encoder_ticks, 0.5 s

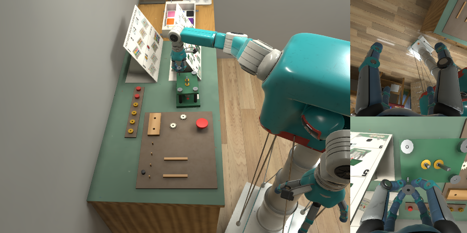R joints -54 31 70 72 60 -89 -67, -222 -717 156, 0 1 -100, 96 -28 -1, 19, tips 0 -16 123, 16 0 123, 0 16 123, -17 0 123. L joints 106 25 -65 79 -74 102 -11, 418 -7 507, 0 0 -100, 0 -100 0, 126, tips 0 73 123, 73 0 123, 0 -73 123, -73 0 123. Torso joints 663. Base. Camera 782 -120 1165, -53 -35 -77, -48 87 -6
1436,2400,2840,2862,2733,1040,1286,19,0,-16,123,16,0,123,0,16,123,-17,0,123,3251,2335,1308,2949,1202,3208,1923,126,0,73,123,73,0,123,0,-73,123,-73,0,123,663,0,0,2048

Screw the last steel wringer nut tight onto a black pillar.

1445,2400,2830,2839,2726,1060,1264,5,0,0,114,-7,0,109,0,-9,108,7,0,109,3250,2335,1307,2950,1202,3208,1924,126,0,73,123,73,0,123,0,-73,123,-73,0,123,664,0,0,2048
